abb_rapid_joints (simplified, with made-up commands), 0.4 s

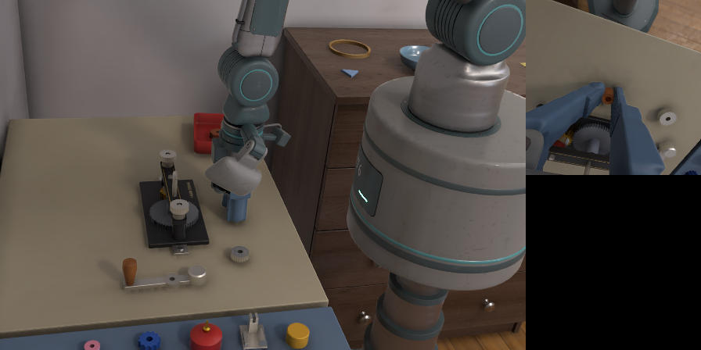R joints -14 40 132 0 9 7, 405 91 17, 0 0 -100, -11 99 0, 16. Torso joints 257. Base. Camera 523 991 652, -15 -84 -52, -99 11 10
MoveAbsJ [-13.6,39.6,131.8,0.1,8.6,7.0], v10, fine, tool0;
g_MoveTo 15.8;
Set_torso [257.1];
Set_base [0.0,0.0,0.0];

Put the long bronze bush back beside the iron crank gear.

MoveAbsJ [-13.6,38.9,132.1,-0.1,9.1,7.3], v10, fine, tool0;
g_MoveTo 9.8;
